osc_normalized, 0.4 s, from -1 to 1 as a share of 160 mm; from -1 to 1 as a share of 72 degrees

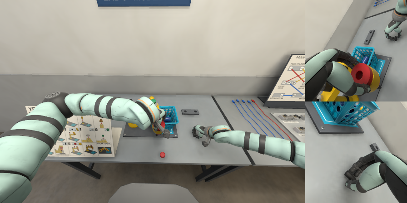R 445 -271 12, 0 0 -100, 94 35 0, 17, tips 12 24 105, 20 53 106, 5 53 105. L 375 -20 236, 0 1 -100, -89 45 1, 46, tips 13 -10 104, 20 -68 105, 6 -69 105. Base. Head 2 40. Camera 113 1 633, 72 2 -70, 3 -100 0

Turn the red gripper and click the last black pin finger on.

[0.000, 0.000, 0.000, 0.000, 0.000, 0.000, 1.00, 0.000, 0.023, 0.002, -0.004, -0.051, -0.003, 0.000, -0.042, 0.001, 0.000, 0.000, 0.000, 0.000, 0.000, 0.000, 0.24, -0.006, 0.006, 0.006, 0.000, 0.000, 0.000, 0.000, 0.000, 0.000, 0.000, 0.000, 0.000, 0.000, 0.000]
